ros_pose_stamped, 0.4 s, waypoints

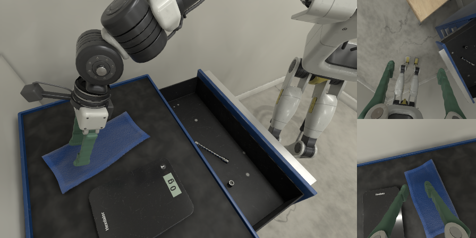R 694 -819 249, 36 -29 -89, -71 -70 -5, 48. L 514 -36 331, -8 0 -100, 0 -100 0, 124. Camera 837 -551 668, -59 -12 -80, -27 96 6
right_pose: {position: {x: 0.6943, y: -0.8194, z: 0.2487}, orientation: {x: 0.895, y: -0.379, z: 0.226, w: 0.066}}
right_gripper: {position: 0.0476}
left_pose: {position: {x: 0.5143, y: -0.0365, z: 0.3313}, orientation: {x: 0.999, y: 0.000, z: -0.040, w: 0.000}}
left_gripper: {position: 0.1240}

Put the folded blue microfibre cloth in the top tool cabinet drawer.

right_pose: {position: {x: 0.6526, y: -0.7967, z: 0.2428}, orientation: {x: 0.967, y: -0.155, z: 0.169, w: 0.107}}
right_gripper: {position: 0.0549}
left_pose: {position: {x: 0.5141, y: -0.0366, z: 0.3320}, orientation: {x: 0.999, y: 0.000, z: -0.040, w: 0.000}}
